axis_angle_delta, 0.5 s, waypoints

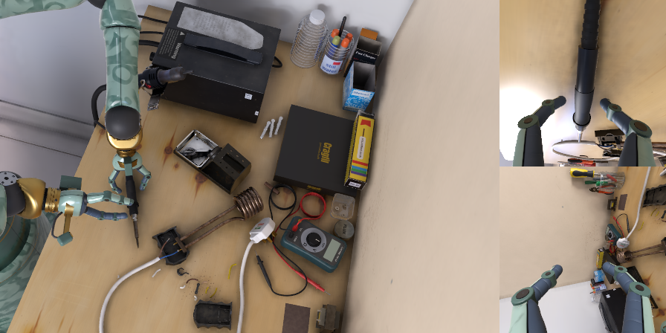R 434 -72 266, 95 23 -21, -20 -5 -98, 42, tips 0 -27 96, 0 26 97. L 384 79 16, 14 -31 -94, 91 41 0, 35, tips 0 24 96, 0 -23 97. Camera 594 -419 1104, 1 50 -87, 97 22 14

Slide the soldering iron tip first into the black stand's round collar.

right position: 0.0 0.0 0.0; gripper: 4.3; thumb: 0.0 0.0 0.0; index: 0.0 0.0 0.0
left position: 0.0 -0.1 -0.1; gripper: 2.5; thumb: 0.0 -0.6 0.0; index: 0.0 0.7 0.0
